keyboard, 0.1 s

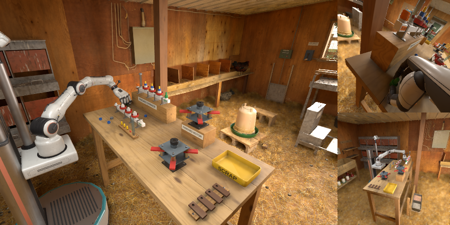R -422 658 1651, 12 98 13, 86 -3 -51, 7, tips 24 46 154, 25 87 156, 9 61 94, -14 58 84, -30 58 76. Base. Camera 1522, 0 41 91, 100 0 0

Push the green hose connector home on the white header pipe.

> r4 x7 little 0 0 -1
